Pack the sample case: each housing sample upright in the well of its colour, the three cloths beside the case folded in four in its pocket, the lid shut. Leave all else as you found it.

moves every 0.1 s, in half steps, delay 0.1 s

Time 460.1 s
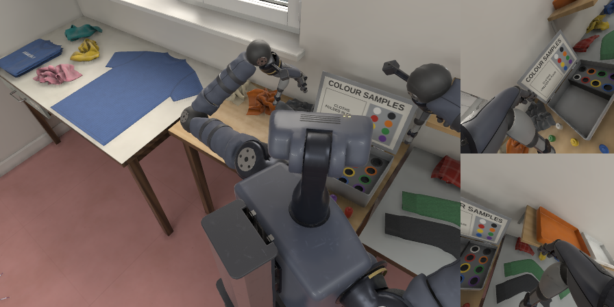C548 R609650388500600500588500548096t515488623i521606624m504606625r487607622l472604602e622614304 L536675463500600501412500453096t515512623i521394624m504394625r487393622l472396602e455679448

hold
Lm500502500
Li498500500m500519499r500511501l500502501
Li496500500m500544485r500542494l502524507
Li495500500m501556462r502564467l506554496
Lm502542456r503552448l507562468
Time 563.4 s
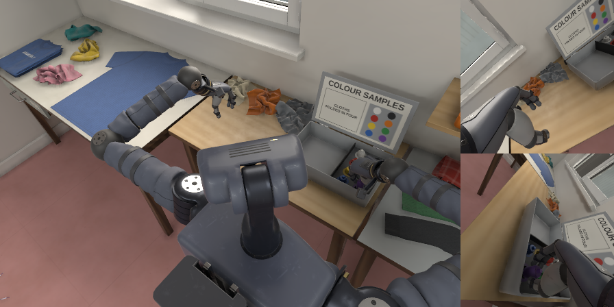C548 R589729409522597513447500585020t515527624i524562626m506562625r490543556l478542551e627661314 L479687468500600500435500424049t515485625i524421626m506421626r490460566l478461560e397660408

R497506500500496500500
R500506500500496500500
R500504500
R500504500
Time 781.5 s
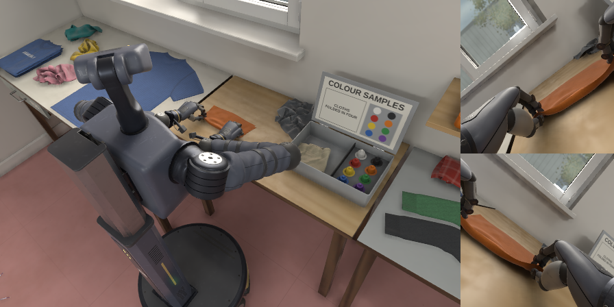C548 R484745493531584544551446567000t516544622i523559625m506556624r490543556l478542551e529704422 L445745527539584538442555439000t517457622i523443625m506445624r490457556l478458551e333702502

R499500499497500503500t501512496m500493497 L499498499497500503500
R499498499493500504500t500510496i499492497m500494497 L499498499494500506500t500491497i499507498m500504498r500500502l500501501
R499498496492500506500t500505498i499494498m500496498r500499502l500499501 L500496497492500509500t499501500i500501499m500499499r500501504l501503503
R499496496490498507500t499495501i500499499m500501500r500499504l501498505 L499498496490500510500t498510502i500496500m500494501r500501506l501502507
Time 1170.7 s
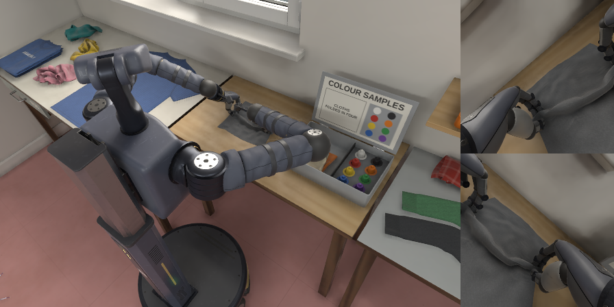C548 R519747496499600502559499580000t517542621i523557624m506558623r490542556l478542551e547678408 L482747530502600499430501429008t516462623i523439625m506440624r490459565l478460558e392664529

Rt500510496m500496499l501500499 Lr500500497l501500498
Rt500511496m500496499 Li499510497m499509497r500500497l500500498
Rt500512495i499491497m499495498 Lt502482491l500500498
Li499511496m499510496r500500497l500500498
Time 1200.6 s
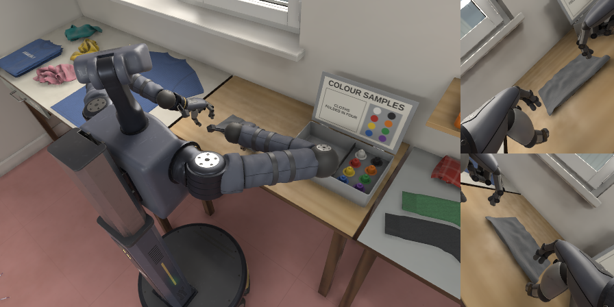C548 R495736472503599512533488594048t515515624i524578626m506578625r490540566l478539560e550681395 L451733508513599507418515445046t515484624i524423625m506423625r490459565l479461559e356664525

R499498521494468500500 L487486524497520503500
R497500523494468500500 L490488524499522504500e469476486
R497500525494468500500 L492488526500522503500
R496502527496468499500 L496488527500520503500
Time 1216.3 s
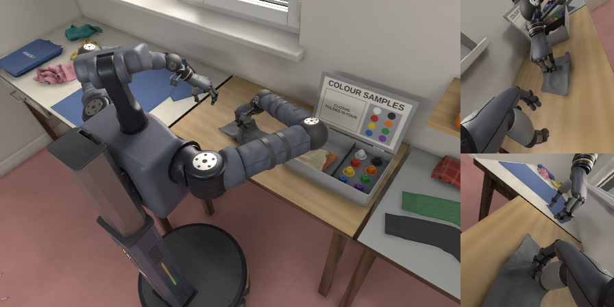C548 R494739498499600501429499570000t517544622i523559625m505557624r490543556l478542551e545671413 L453725528500600500400500509046t515484624i524423625m506423625r490459565l479461559e353654523

R500480500
R500482500i499490496
R500486500
R500490500
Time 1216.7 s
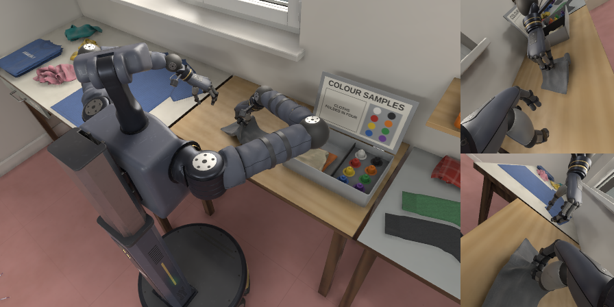C548 R494735498499600500428499570000t517544622i523559625m506557624r490543556l478542551e546669412 L453725528500600500400500509046t515484624i524423625m506423625r490459565l479461559e354654523

R500494500
hold
hold
R500496500
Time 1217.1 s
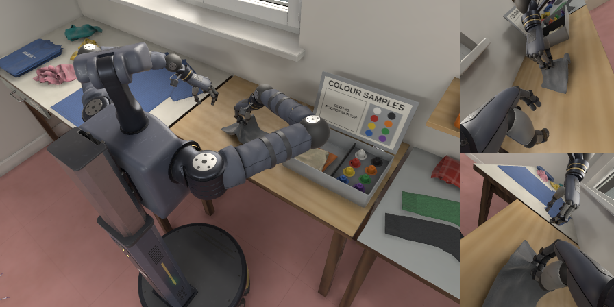C548 R494734498499600500429499570000t517544622i524559625m506557624r490543556l478542551e546669412 L453725528500600500400500509046t515484624i524423625m506423625r490459565l479461559e354654523

R500492500
R500484500
R500478500500498500500
R500472500
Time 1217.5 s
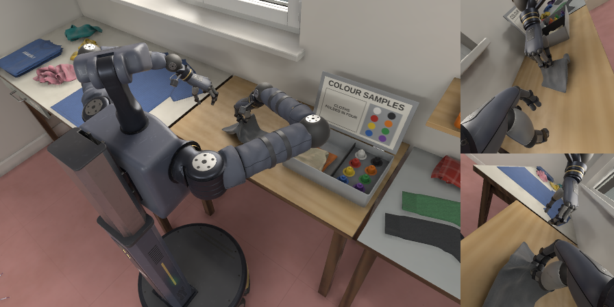C548 R494731498499600500428499570000t517544622i524559625m506557624r490543556l478542551e546668412 L453725528500600500400500509046t515484624i524423625m506423625r490459565l479461559e354654523

R500468500501498501500
R501466499
R503466500e501480496 Le500500500
R506466500500498500500e501478496
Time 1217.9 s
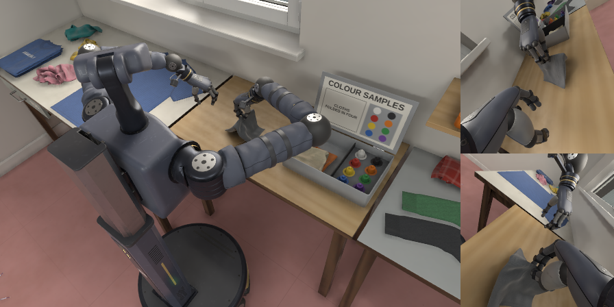C548 R494724498499600501428498569000t517544622i524559625m506557624r490543556l478542551e546664411 L453725528500600500400500509046t515484624i524423625m506423625r490459565l479461559e353654523

R507464499501498501500
R511466497501498501500
R514468497501498501500
R517476497501498501500
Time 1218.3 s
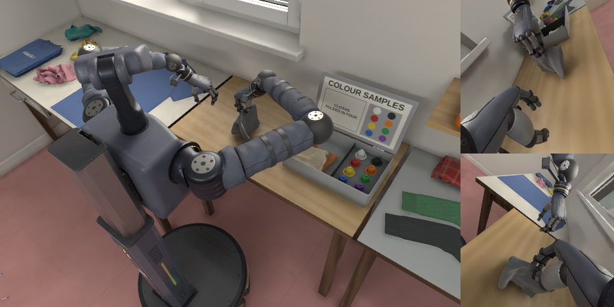C548 R496717497498600502427497568000t517544622i524559625m506557624r490543556l478542551e547662410 L453725528500600500400500509046t515484624i524423625m506423625r490459565l479461559e353655523

R520482494501498501500
R523486491500498503500
R525488491501498504500
R530490490503498503500
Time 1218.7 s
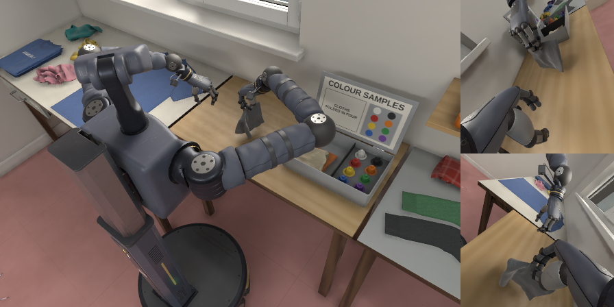C548 R501713496496600503426495567000t517544622i524559625m506557624r490543556l478542551e548662406 L453725528500600500400500509046t515484624i524423625m506423625r490459565l479461559e353655523

R532490487
R532492484501498501500
R534494486e507500479
R534496486503498503500e507498476
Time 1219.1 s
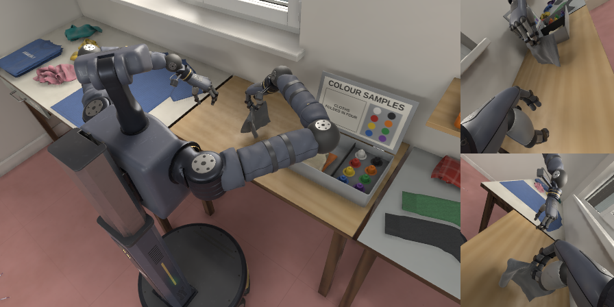C548 R507712493495600505425493566000t517544622i524559625m506557624r490543556l478542551e550663402 L453725528500600500400500509046t515484624i524423625m506423625r490459565l479461559e353655523

R532498484e507504476
R531500483501498501500e505510480
R531500486501498501500e505508480
R531500486e505504480
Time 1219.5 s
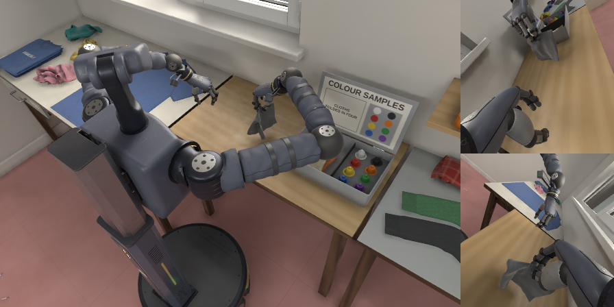C548 R514711490493600506424491565000t517544622i524559625m506557624r490543556l478542551e551664397 L453725528500600500400500509046t515484624i524423625m506423625r490459565l479461559e354654523

R530500484500500503500
R530500484
R530502484501500501500
R527502484501500501500
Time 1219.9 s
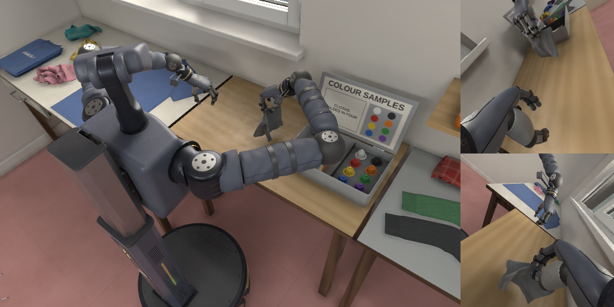C548 R520711487492599507424489564000t517544622i524559625m506557624r490543556l478542551e552665393 L453725528500600500400500509046t515484624i524423625m506423625r490459565l479461559e354654523

R521502487501500501500
R515502490501500501500
R508502494
hold
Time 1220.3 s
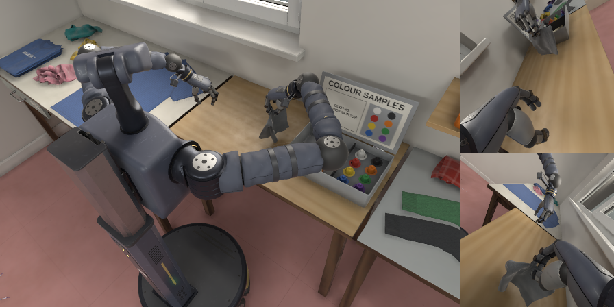C548 R525712485491599508424488564000t517544622i524559625m506557624r490543556l478542551e553667389 L453725527500600500400500509046t515484624i524423625m506423625r490459565l479461559e354654523

hold
hold
hold
hold
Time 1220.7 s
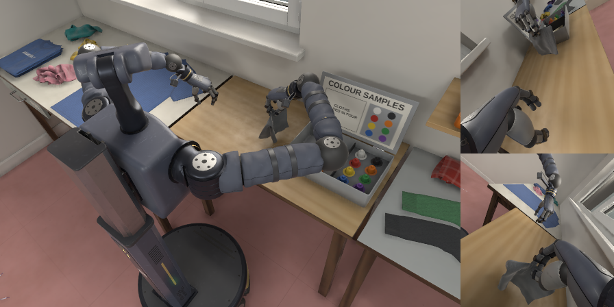C548 R525712485491599508424488564000t517544622i524559625m506557624r490543556l478542551e553667389 L453725528500600500400500509046t515484624i524423625m506423625r490459565l479461559e354654523

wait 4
R503500497
R506502497
R510506493501500501500
R513508490503500503500
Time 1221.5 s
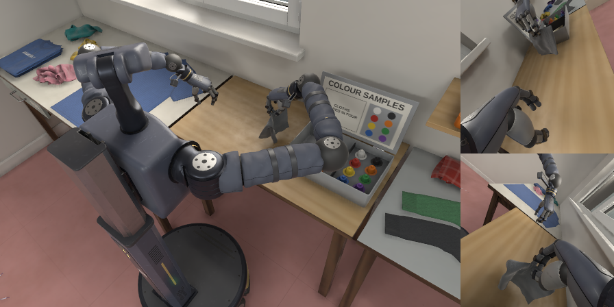C548 R525712484491599508424488564000t517544622i524559625m506557624r490543556l478542551e553667389 L453725528500600500400500509046t515484624i524423625m506423625r490459565l479461559e354654523

R517508489503500503500
R518510487503500503500
R520510486503500503500
R520510486503500503500
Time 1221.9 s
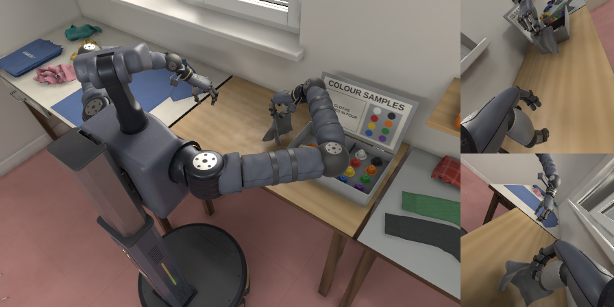C548 R529714482489599510425485564000t517544622i524559625m506557624r490543556l478542551e553669386 L453725528500600500400500509046t515484624i524423625m506423625r490459565l479461559e354654523

R517512486503500503500e501502484
R517512486501500504500
R517512486501500504500
R517512486504500504500
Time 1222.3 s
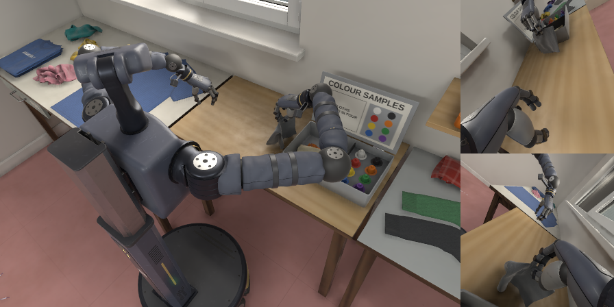C548 R533717479486598512425482564000t517544622i524559625m506557624r490543556l478542551e553670382 L453725528500600500400500509046t515484624i524423625m506423625r490459565l479461559e353654523

R517512486504500504500
R518514484504500504500
R518512484504500504500
R518512484504500504500
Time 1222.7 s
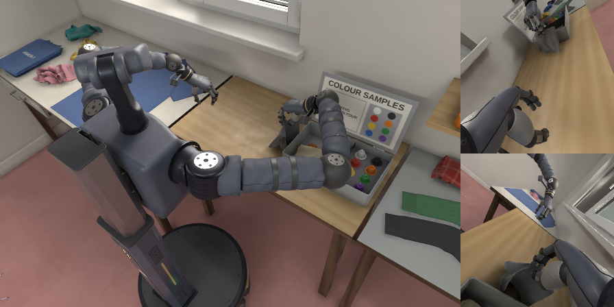C548 R536720476483597515426477563000t517544622i524559625m506557624r490543556l478542551e553673379 L453725528500600500400500509046t515484624i524423625m506423625r490459565l479461559e353654523

R518510484503500506500
R518510484503500506500
R518508484504500504500
R518508484504500504500
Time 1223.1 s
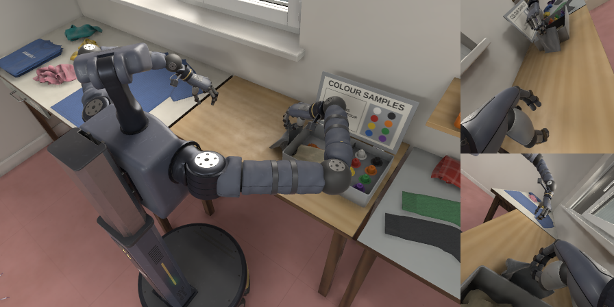C548 R540722473479596518427473562000t517544622i524558625m506557624r490543556l478542551e553675376 L453725528500600500400500509046t515484624i524423625m506423625r490459565l479461559e353654523

R518510484504500504500
R518508484506500506500
R520508483504500507500
R520508483503500506500
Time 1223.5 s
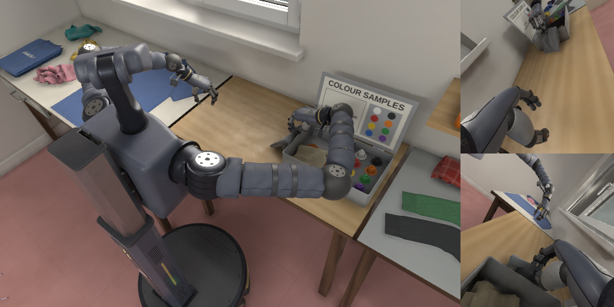C548 R544723469476595521428468561000t517544622i524558625m506557624r490543556l478542551e553677373 L453725528500600500400500509046t515484624i524423625m506423625r490459565l479461559e353654523

R517510483504500504500e500500492
R518508484504500504500
R518508484504500504500
R518510484
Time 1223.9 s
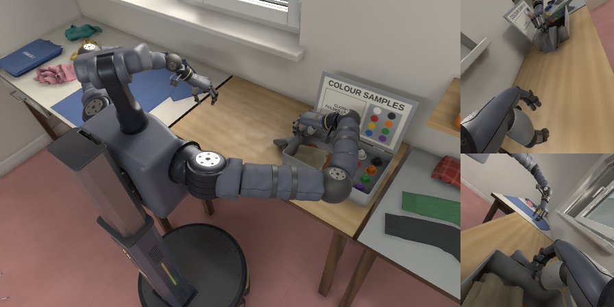C548 R548725466472593524429464560000t517544622i524558625m506557624r490543556l478542551e552678371 L453725528500600500400500509046t515484624i524423625m506423625r490459565l479461559e353654523

R518510484503500503500
R518508484503500506500
R518506484
R518504484501500501500
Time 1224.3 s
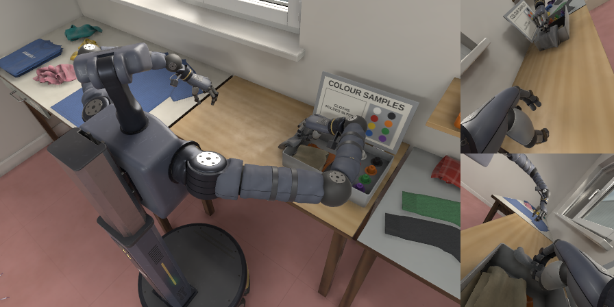C548 R552727463469592526430460559000t517544622i524558625m506557624r490543556l478542551e552679370 L453725528500600500400500509046t515484624i524423625m506423625r490459565l479461559e353654523

R518504484
R520504483
R520502483499500499500
R520502483
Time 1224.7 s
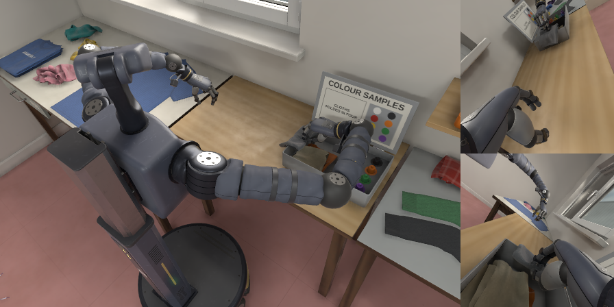C548 R556728459469591526430460559000t517544622i524558625m506557624r490543556l478542551e552680369 L453725528500600500400500509046t515484624i524423625m506423625r490459565l479461559e353654523

R517500486
R513500487
R511500491
R507500496499500499500
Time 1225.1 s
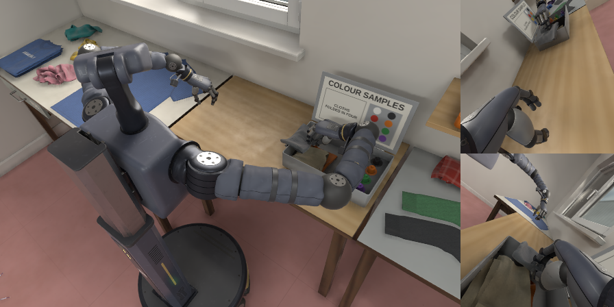C548 R559728456470592526430460560000t517544622i524558625m506557624r490543556l478542551e552680368 L453725528500600500400500509046t515484624i524423625m506423625r490459565l479461559e353654523

R501500499
hold
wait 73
R501500499
R504500496
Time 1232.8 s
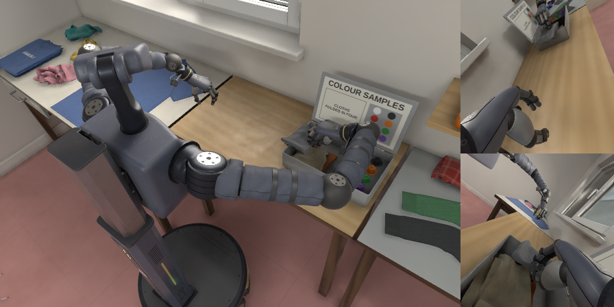C548 R560728456470592525430461560000t517544622i524558625m506557624r490543556l478542551e552680368 L453725528500600500400500509046t515484624i524423625m506423625r490459565l479461559e353654523

R507500493
R510500490
R513500490
R514502489
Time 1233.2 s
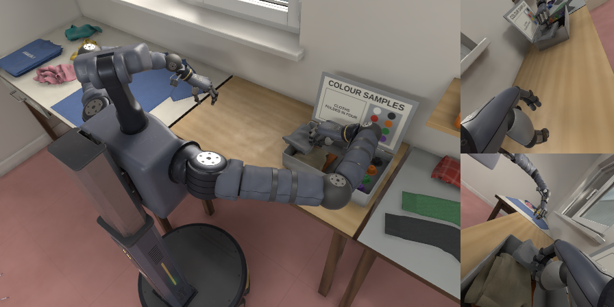C548 R561728454470592525430461560000t517544622i524558625m506557624r490543556l478542551e552680367 L453725528500600500400500509046t515484624i524423625m506423625r490459565l479461559e353654523

R514504489
R514504489e501494501
R511504489
R511504489
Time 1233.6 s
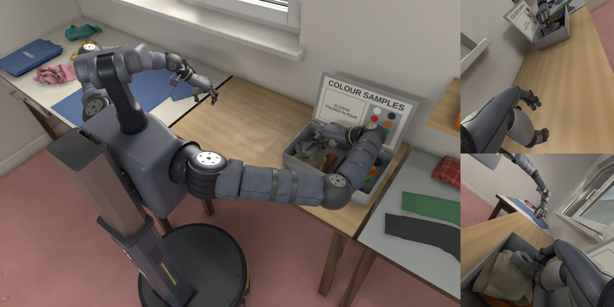C548 R564729452470592525430461560000t517544622i524558625m506557624r490543556l478542551e552679368 L453725527500600500400500509046t515484624i524423625m506423625r490459565l479461559e353654523

R511506489499500499500
R513508490
R513510490499500499500
R513510490497500497500
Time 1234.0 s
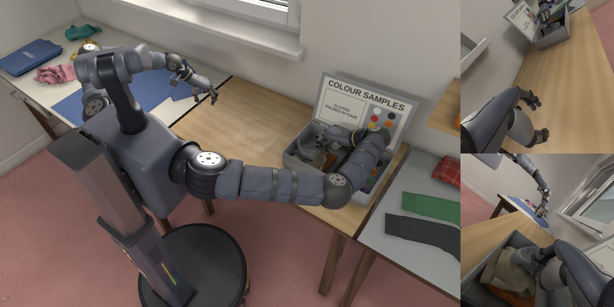C548 R567730450471592525430462560000t517544622i524558625m506557624r490543556l478542551e552679368 L453725527500600500400500509046t515484624i524423625m506423625r490459565l479461559e353654523

R511510491
R510510490497500497500
R508510491497500497500
R508508491499500496500
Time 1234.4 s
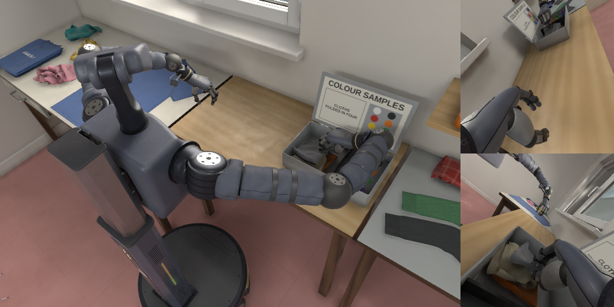C548 R569733448472593523429464561000t517544622i524558625m506557624r490543556l478542551e552680368 L453725528500600500400500509046t515484624i524423625m506423625r490459565l479461559e353654523

R506506494
R503504497
hold
hold
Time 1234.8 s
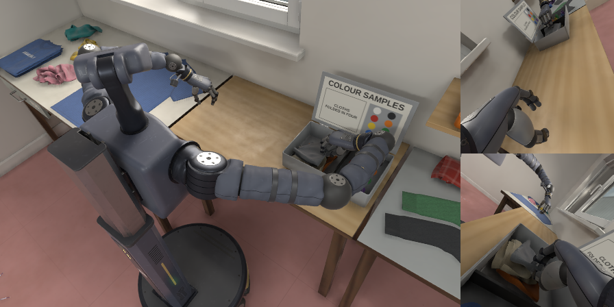C548 R570734447474594523428466561000t517544622i524558625m506557624r490543556l478542551e552680368 L453725527500600500400500509046t515484624i524423625m506423625r490459565l479461559e353654523

R500500500
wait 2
R501504499497500497500
R503508497494500494500
R503510497493500493500
R501508499493500493500
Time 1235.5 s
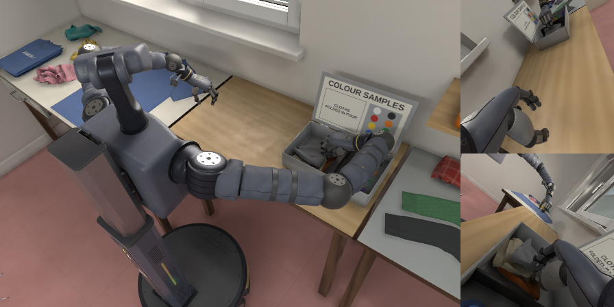C548 R571735446476595521428468561000t517544622i524558625m506557624r490543556l478542551e552680368 L453725528500600500400500509046t515484624i524423625m506423625r490459565l479461559e353654523

R501506499493500490500t500508497i499493498m500495498r500499502l500499501
R501502499493500490500t499496501i500499499m500501500r500498506l501497503
R503500497491500489500t498486502i500506500m500508501l501498507
R501500499490500490500t498488502i500504500m500506501r500499508l500499505
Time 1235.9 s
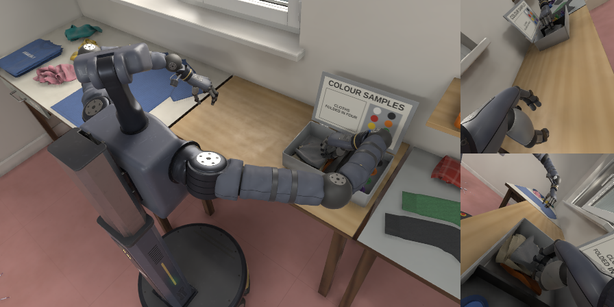C548 R572737446482597516426476563000t516543622i524558625m506557624r490542558l478541552e552679368 L453725528500600500400500509046t515484624i524423625m506423625r490459565l479461559e353654523

R501500499490500487500t499485502i500510501m500510501l500499503
R500498500489500486500t500494501i500504501m500504501r500499503l500500502
R501496499489500486500t500493500i500506500m500506500r500500501
R500494500491500489500t500497500l500500502
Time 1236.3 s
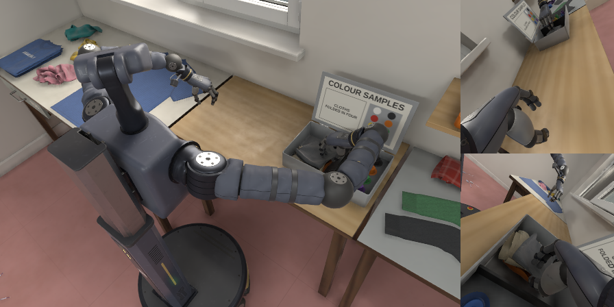C548 R572737445491599508424488564024t515528625i524566626m506566625r490540565l478539557e552677367 L453725528500600500400500509046t515484624i524423625m506423625r490459565l479461559e353654523

R500492500493500493500
R500488500496500496500e503484503
R500480500
R499474499
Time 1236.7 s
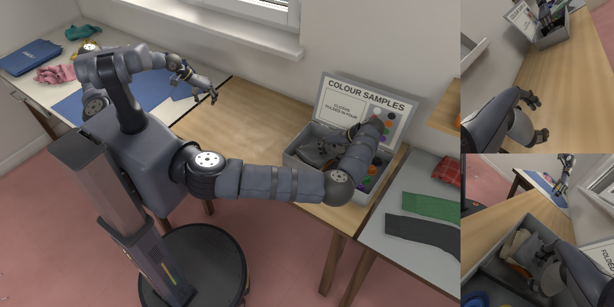C548 R573734445497600502424496565030t515524625i524569625m506570625r490540566l478539559e552673367 L453725528500600500400500509046t515484624i524423625m506423625r490459565l479461559e354654523

R497470500
R499466501
R497460503
R497458503
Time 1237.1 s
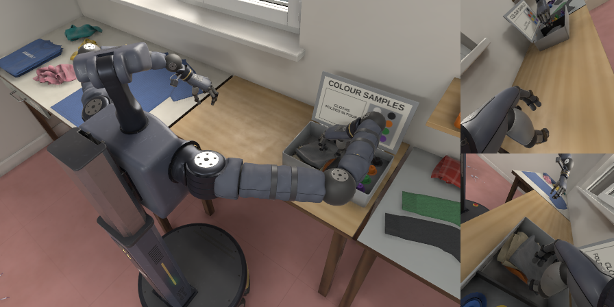C548 R572728445497600503424496565030t515524625i524569625m506570625r490540566l478539559e552671366 L453725528500600500400500509046t515484624i524423625m506423625r490459565l479461559e354654523

R499472501
hold
R500500500
hold
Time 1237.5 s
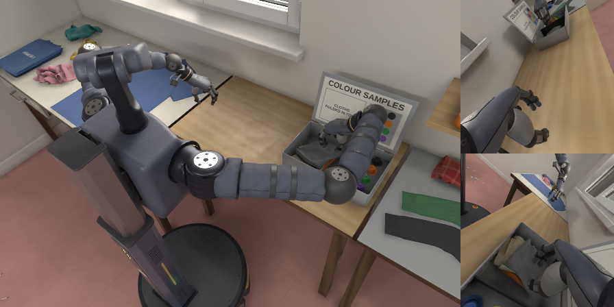C548 R572723445497600503424496565030t515524625i524569625m506570625r490540566l478539559e552670366 L453725527500600500400500509046t515484624i524423625m506423625r490459565l479461559e354654523

hold
R500492500500502500500
R501482499500506500500
R503468497500512500500
R506456494500518500500
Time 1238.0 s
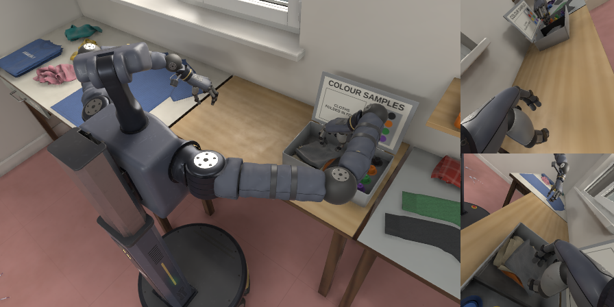C548 R572721445497600503425496566030t515524625i524569625m506570625r490540566l478539559e552670365 L453725528500600500400500509046t515484624i524423625m506423625r490459565l479461559e354654523

R508448494500524500500
R510446496500528500500
R511448497499530499500
R514452497499530499500
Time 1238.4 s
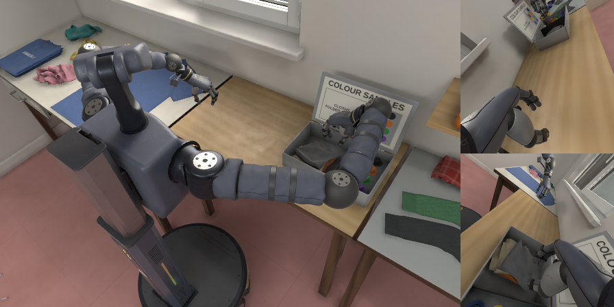C548 R574711444498600503437496578030t515524625i524569625m506570625r490540566l478539559e552667360 L453725527500600500400500509046t515484624i524423625m506423625r490459565l479461559e354654523

R516458498497532500500
R516460498497532500500e496482484 Le500502500
R518462498499532499500e496484484
R518462498499532499500e496484487
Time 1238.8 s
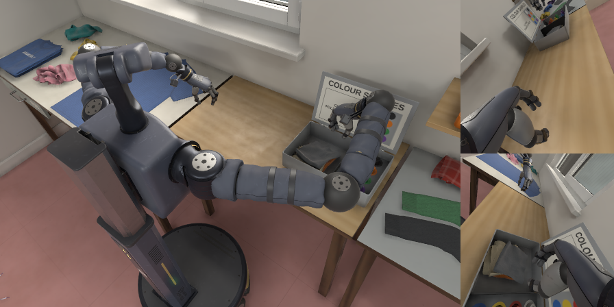C548 R577702444499600501457498590030t515524625i524569625m506570625r490540566l478539559e551664356 L453725528500600500400500509046t515484624i524423625m506423625r490459565l479461559e354654523

R518464498499532499500
R521464501499532499500
R521468501499530499500
R521466504499530499500
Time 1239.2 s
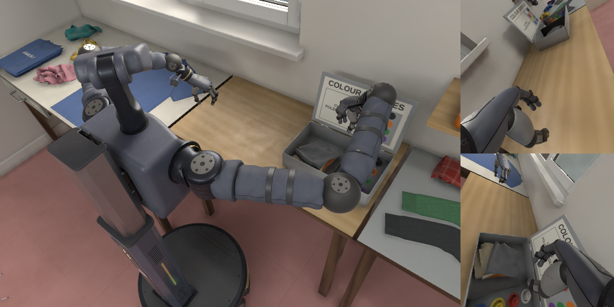C548 R581694444500600501479499598030t515524625i524569625m506570625r490540566l478539559e550661354 L453725527500600500400500509046t515484624i524423625m506423625r490459565l479461559e353654523

R524464504497532500500
R527464504497532500500
R530464504497532500500
R533464507497532500500
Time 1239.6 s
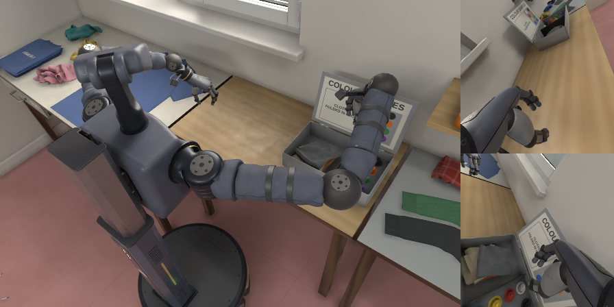C548 R586687444500600499502501600030t515524625i524569625m506570625r490540566l478539559e550659355 L453725528500600500400500509046t515484624i524423625m506423625r490459565l479461559e353654523

R534466508497530500500
R537468511497530500500
R538470512497532500500
R540472514497532500500
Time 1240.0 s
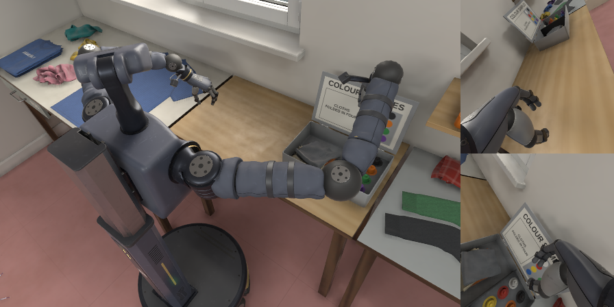C548 R595679446498600497528503596030t515524625i524569625m506570625r490540566l478539559e551655362 L453725527500600500400500509046t515484624i524423625m506423625r490459565l479461559e353654523

R541474518497530500500
R544478524496528501500
R550482529494528503500e501470565
R554484533493526501500
